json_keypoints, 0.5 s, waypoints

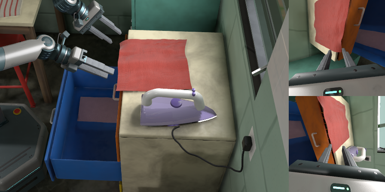R 643 371 1071, 57 63 -53, 60 11 79, 45. L 500 522 1072, 41 54 -74, -27 -70 -66, 45. Camera 1484 -237 2200, -46 44 -78, 68 73 1
{"right": {"points": [574.3, 295.2, 1134.1, 623.4, 366.9, 1045.2, 662.7, 374.2, 1096.6]}, "left": {"points": [451.0, 457.2, 1161.1, 491.1, 498.7, 1050.9, 508.8, 544.4, 1093.7]}}

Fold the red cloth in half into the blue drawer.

{"right": {"points": [564.9, 294.6, 1082.1, 623.9, 353.4, 988.5, 650.3, 380.4, 1049.8]}, "left": {"points": [426.7, 446.3, 1093.3, 477.9, 497.7, 991.2, 509.2, 528.9, 1048.1]}}
